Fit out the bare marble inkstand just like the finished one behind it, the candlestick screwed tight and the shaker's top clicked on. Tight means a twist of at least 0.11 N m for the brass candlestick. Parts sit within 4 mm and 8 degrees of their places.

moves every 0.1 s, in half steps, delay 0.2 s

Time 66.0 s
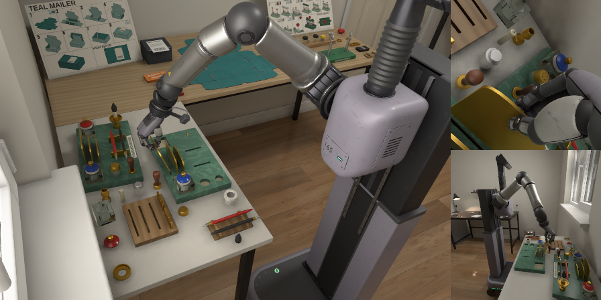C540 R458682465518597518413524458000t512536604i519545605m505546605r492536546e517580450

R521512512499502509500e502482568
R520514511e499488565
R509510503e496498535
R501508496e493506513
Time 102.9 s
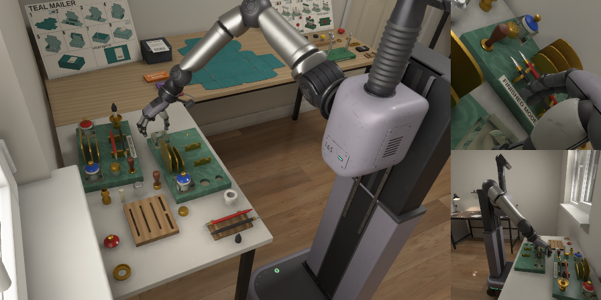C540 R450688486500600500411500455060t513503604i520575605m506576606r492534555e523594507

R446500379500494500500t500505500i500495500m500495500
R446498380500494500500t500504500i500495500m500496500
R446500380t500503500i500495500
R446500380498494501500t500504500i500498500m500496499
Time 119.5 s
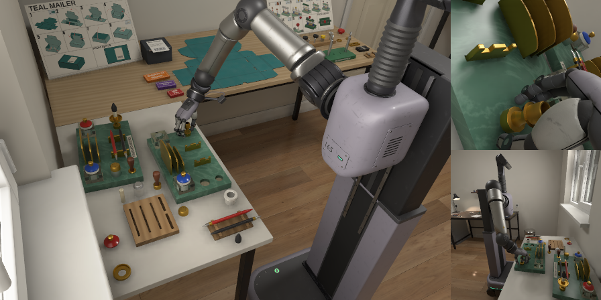C540 R478703509499600500452500413035t513515605i520563605m505563605r492534555e521598508

R504498499501370497500e422568409
R502500493499370498500e431572404
R504502492499372498500e442570401
R505500494499372498500e455562401
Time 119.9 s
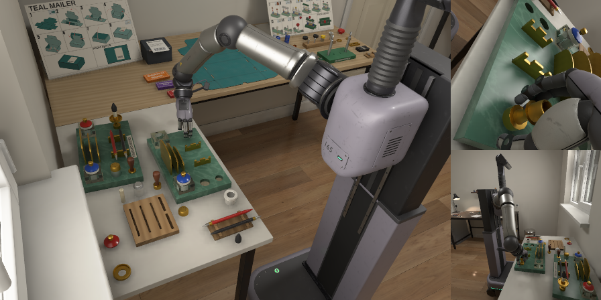C540 R478703510499600501530501405035t513515605i520563605m505563605r492534555e509609494

R503500497499372498500t500503500i499497500m500497500e466554395
R501500496499372498500t500505500i499494500m500495500e475544391
R501500496499374498500t500505500m500495500e483536384
R501498497500408500500t500505500i500494500m500495500
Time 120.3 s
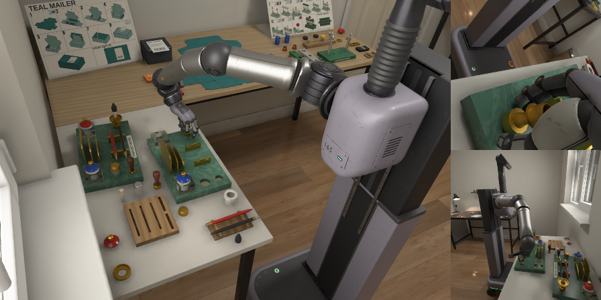C540 R479703510500600501589500455030t513517605i520560606m505560605r492534555e501619475

R502496499500450500500t500504500i500494500m500495500
Rt500505500i500494500m500495500
Rt500499500i500499500m500495500
Rt500507498i500495498m500497498
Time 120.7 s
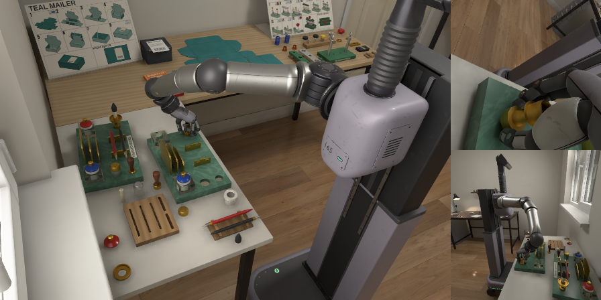C540 R478703509500600500600500495021t513521605i520555606m505555606r492534555e500621464

Rt502516495i499491497m500494497r500500498
Rt503524492i498487496m499491495
Rm499490496r500500497
Ri498487496
R504498499500504500500m500490496r500500498
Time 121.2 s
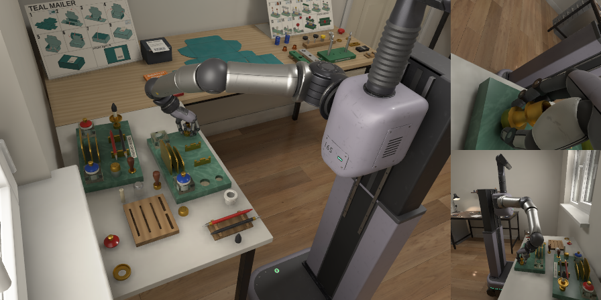C540 R478703509500600500600500495018t513523604i520555606m505554605r492534553e500621464

R504498499500536500500r500500498
R502498499500580500500r500500498
R502498499499612503500
R503498501499626503500t503523492r500500498
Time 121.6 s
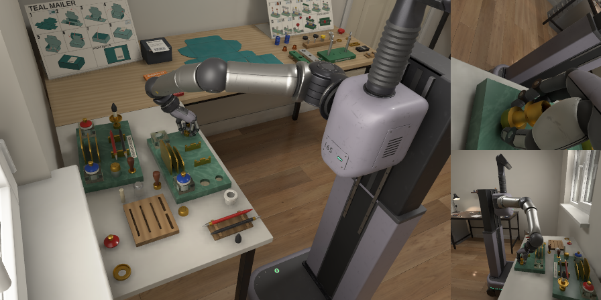C540 R478703509500600501597500475018t512523604i520554606m505553605r492534550e500622468

R502496499500630500500
R502496499500630500500
R502498499500630500500r500501499
R502498499498630501500
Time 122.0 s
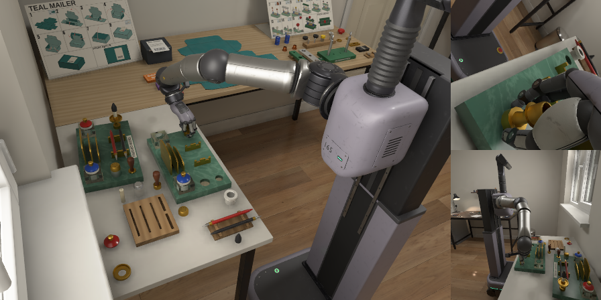C540 R478703509500600500542500409018t511523604i520554606m505553605r492534548e502620479

R502496499500630500500e512442519
R502496499500630500500
R504496499500630500500t505523492i498487496r500501499
R504496499500628500500
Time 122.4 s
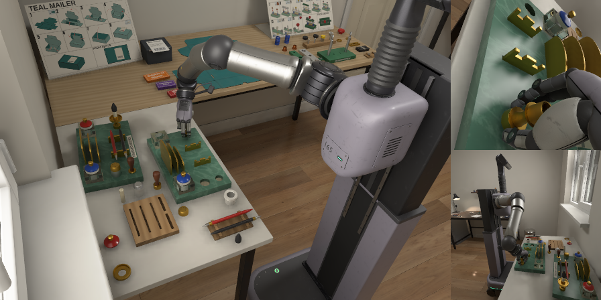C540 R478703509500600500472500404018t511523604i520554606m505553605r492535548e504610483

R504496499500628500500
R504496499500628500500
R504496499502628499500
R504498499502628499500
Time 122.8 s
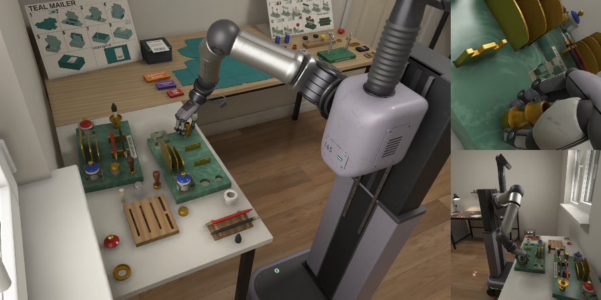C540 R478703510500600499411500454018t511523604i521553606m505553605r492536547e506600480

R503498497502628499500
R503498497500628500500t506523492i497487495
R503496497500628500500
R503496497502628499500
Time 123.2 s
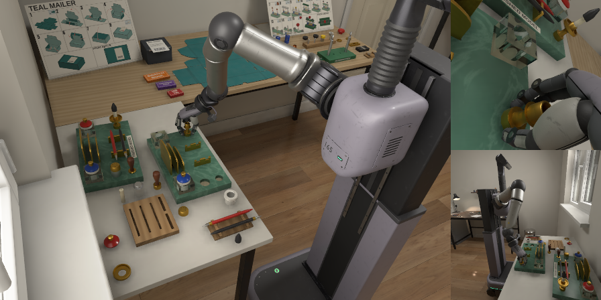C540 R478703510500600500405500532018t512523604i521554606m505553605r492536547e507594471

R503498497502628499500
R503498497502628499500
R501498496501628502500
R501498496501628502500e503578415
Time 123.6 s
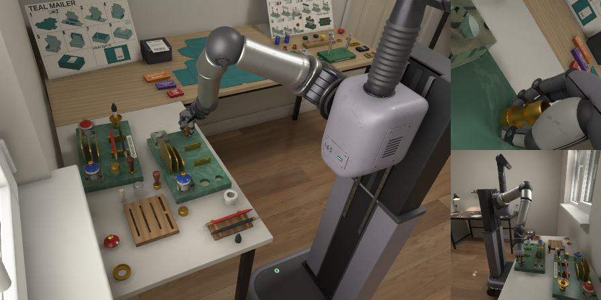C540 R479703510501600500457500590018t514522605i521554606m505552605r492536547e506599450

R501498496501630502500i497486495m500493497
R501498496500630500500
R501498496500630500500
R499498498500628500500
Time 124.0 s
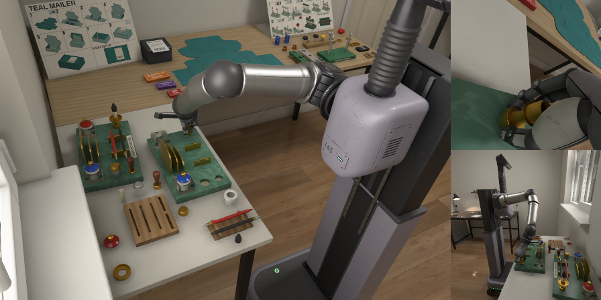C540 R479703510500600500536500593018t514523604i521554606m505552605r492536547e506612439

R499498498500628500500
R502498499500628500500
R502498499500628500500
R503498501499628498500
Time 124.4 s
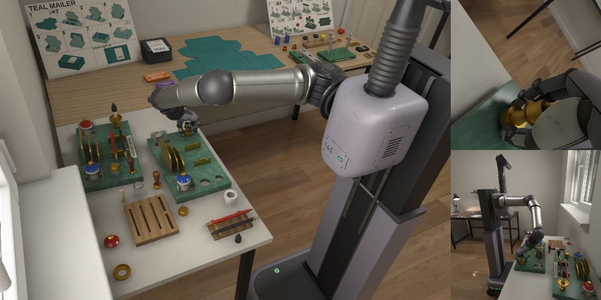C540 R478703509499600500592501539018t514523604i521554606m505553605r492536547e501621451

R503498501499630498500t502523492
R503496501500626500500t502519494i497487496m500493498
R504496501500594500500t501508498i499495499m500497499
Rt501500500i500501500m500501500
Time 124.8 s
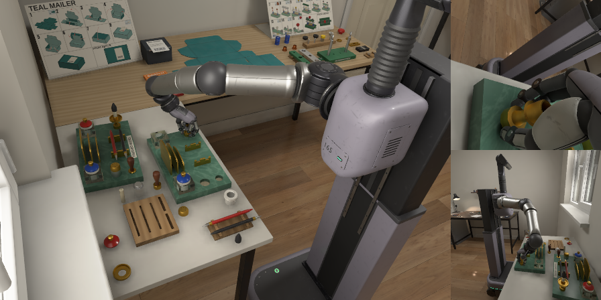C540 R478703509500600500592500461018t513523604i521554606m505553605r492536547e501624470

Rt501498500i500502500m500502500
R504498499500504500500t501498500i500504500m500503500
Rt501497500i500504500m500504500
Rt501494500i500508500m500508500r500499503
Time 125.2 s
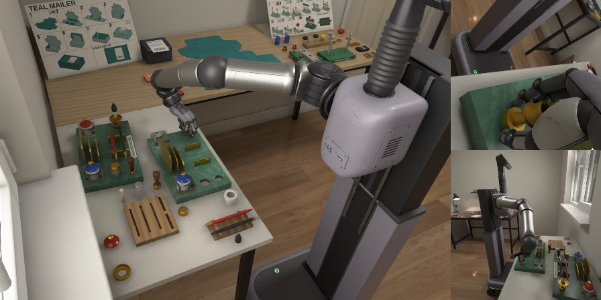C540 R478703509500600500582500442024t513519605i521556606m505555605r492536547e501623474

Ri500506500r500499504
Rt500498500r500499505
Rt499500500i499501500r500499505
Rt499501500r500499504
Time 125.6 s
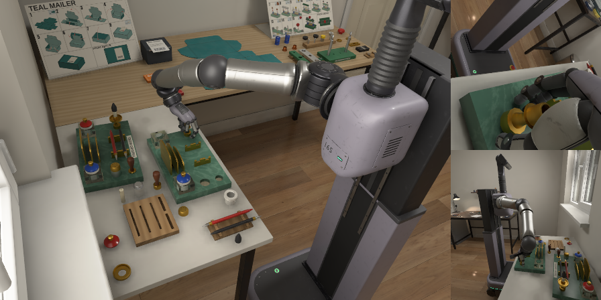C540 R479703509500600500581500442036t514514605i521564606m505563605r492534552e501623474

hold
Rm501500500
Rr500500501
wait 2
R502498499500454500500
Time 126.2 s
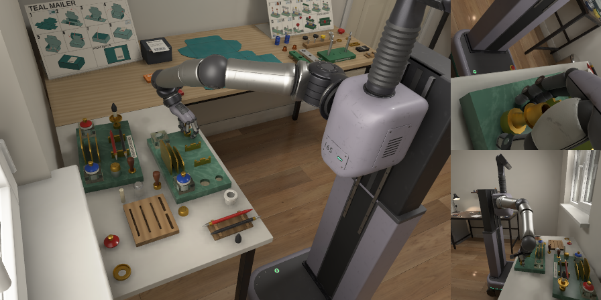C540 R479703509500600500581500442035t513515605i520564606m506563605r492534555e501623474

R502498499501410502500
R501498497500380500500e497498415
R501498497500372500500
R501498497500372500500
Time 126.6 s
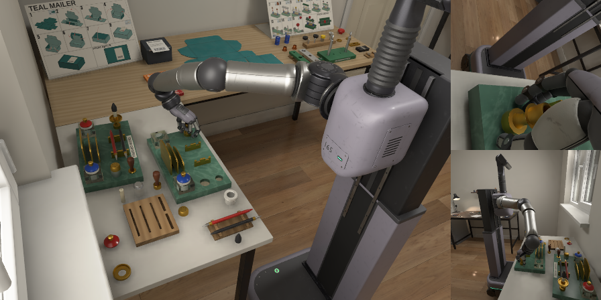C540 R478703509500600500600500491035t513515605i520564606m506563605r492534555e500623466

R502498499500370500500
R502496499500370500500
R502496499502370499500
R502496499502372499500
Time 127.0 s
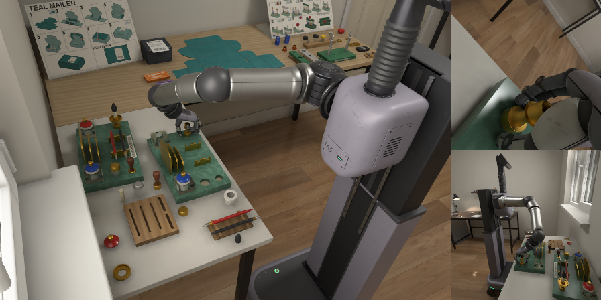C540 R478704510500600499581501558035t513515605i520564606m506563605r492534555e502618448

R502498499502372499500
R502498499500372500500
R501496502500370500500
R501496502500370500500
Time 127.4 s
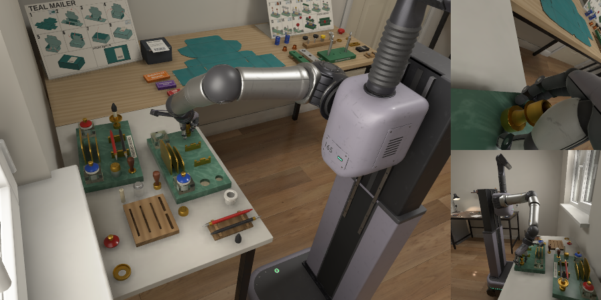C540 R479703510500600500515500599035t513515605i520564606m506563605r492534555e506609440

R500496500501370502500
R499498496499370503500e500444623
R498498494499370503500
R500498494499372503500
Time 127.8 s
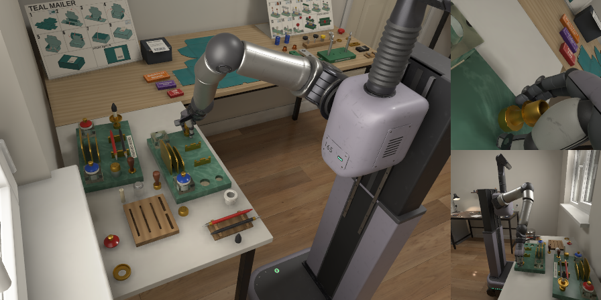C540 R479703510501600500439500579035t513515605i520564606m506563605r492534555e506596457

R501498496499372503500
R500498500498372501500
R501498502500370500500e509518583
R501498504500370500500
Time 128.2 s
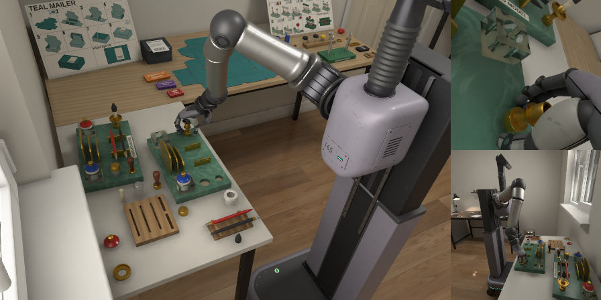C540 R478703509500600500401500510035t513515605i520564606m506563605r492534555e508593478

R504500501500370500500
R504500499499372498500
R504500499501372497500
R504500499501372497500
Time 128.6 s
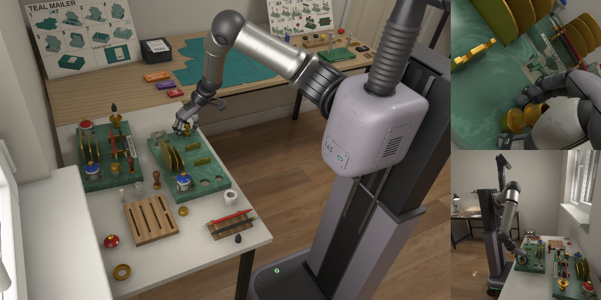C540 R478703509499600500424499435035t513515605i520564606m506563605r492534555e508600486

R504498499500372500500
R504498499500372500500
R504498499500372500500
R502500499500372500500
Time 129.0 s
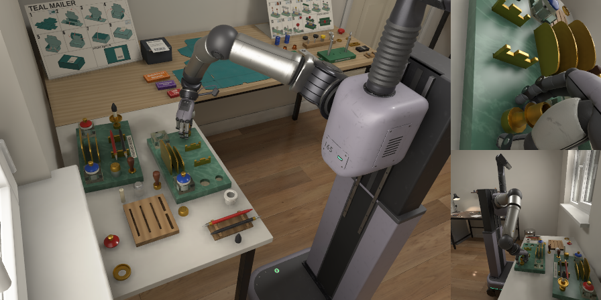C540 R478703509499600500494500400035t513515605i520564606m506563605r492534555e505610485

R501500497499372498500
R501498497502372499500e485534459
R501498497502372499500t500505500i500494500m500496500
R501498497500372500500t500506500m500495500e490514419
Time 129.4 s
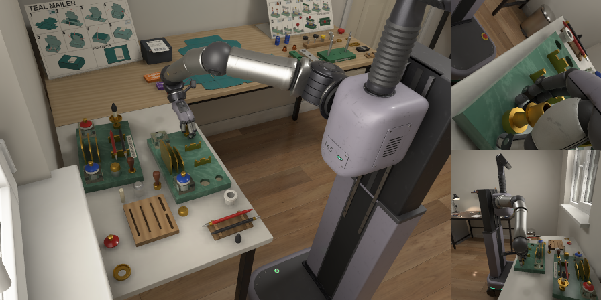C540 R478703510500600500568500427035t513515605i520564606m506563605r492534555e502619480

R501498497500378500500i500493499m500495500e491516402
R501498497499416498500t500505500i500493499m500495500
R502496499500458500500t500501500i500494500m500495500
R503498501500488500500i499500500m500495500
